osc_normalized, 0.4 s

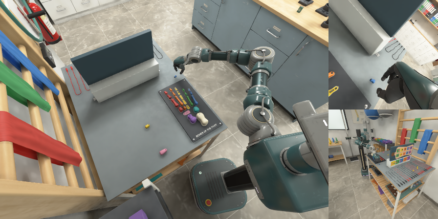R 210 -717 855, -1 0 -100, 60 -80 -1, 12, tips 15 28 124, 15 66 125, 6 44 74, -10 40 66, -21 39 60. Base. Camera 427 19 1692, -7 -48 -88, -98 18 -2

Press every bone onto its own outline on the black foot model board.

[0.055, -0.010, -0.075, -0.020, -0.037, 0.034, 0.75, 0.000, 0.000, 0.000, 0.000, 0.000, 0.000, 0.000, 0.000, 0.000, 0.000, 0.000, 0.000, 0.000, 0.000, 0.000, 0.000, 0.000, 0.000]
